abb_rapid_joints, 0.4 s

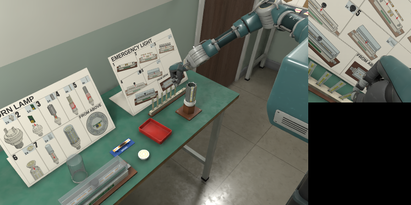R joints 86 38 -121 90 40 -42 85, 618 -146 99, 0 1 -100, 100 0 0, 0, tips 15 38 125, 17 51 126, 6 44 74, -10 40 66, -21 39 59. Torso joints 803. Base. Camera -30 674 874, 53 -54 -66, -72 -70 0
MoveAbsJ [86.0,38.4,-121.2,90.0,39.6,-41.8,85.5], vmax, fine, tool0;
g_MoveTo 0.0;
Set_thumb [14.8,38.4,124.8];
Set_index [17.0,51.5,125.6];
Set_middle [5.8,43.7,74.3];
Set_ring [-9.8,40.4,65.6];
Set_little [-21.4,39.0,59.3];
Set_torso [803.4];
Set_base [0.0,0.0,0.0];

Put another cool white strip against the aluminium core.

MoveAbsJ [93.6,43.1,-121.3,98.2,45.5,-42.9,77.2], vmax, fine, tool0;
Set_thumb [15.8,48.4,121.8];
Set_index [18.0,43.5,123.6];
Set_middle [6.8,43.7,69.0];
Set_ring [-9.7,40.3,60.3];
Set_little [-20.9,39.1,55.1];
Set_torso [805.5];
